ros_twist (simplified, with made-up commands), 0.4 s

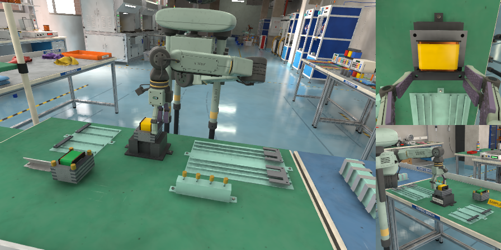R 599 -39 110, 0 0 -100, -100 -1 0, 95. Base. Camera 1325 186 466, -90 -14 -42, -18 98 6

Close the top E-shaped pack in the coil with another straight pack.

twist: {linear: {x: -0.001, y: -0.013, z: -0.014}, angular: {x: 0.00, y: 0.00, z: 0.00}}
gripper: {position: 0.086}
cmd_vel: {linear: {x: 0.000, y: 0.000}, angular: {z: 0.000}}
